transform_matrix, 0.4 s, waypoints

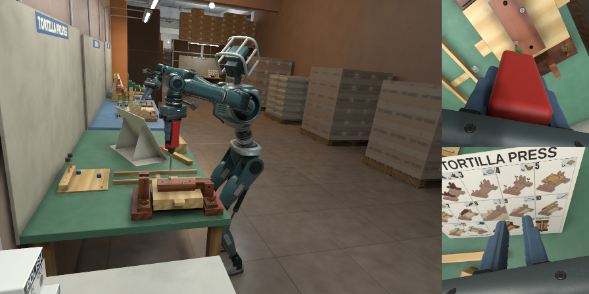R 559 -211 1138, 48 30 -82, 53 -85 0, 18. L 480 565 1092, 2 -1 -100, 73 69 1, 42. Base. Camera 616 1653 1387, -29 -91 -29, -96 27 8
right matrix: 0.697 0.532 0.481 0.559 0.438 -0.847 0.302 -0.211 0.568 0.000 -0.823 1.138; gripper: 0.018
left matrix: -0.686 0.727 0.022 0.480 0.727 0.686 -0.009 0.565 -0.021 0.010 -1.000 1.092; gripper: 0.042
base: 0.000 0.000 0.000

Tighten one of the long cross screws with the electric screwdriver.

left matrix: -0.691 0.723 0.018 0.480 0.723 0.691 -0.002 0.563 -0.014 0.011 -1.000 1.077; gripper: 0.032
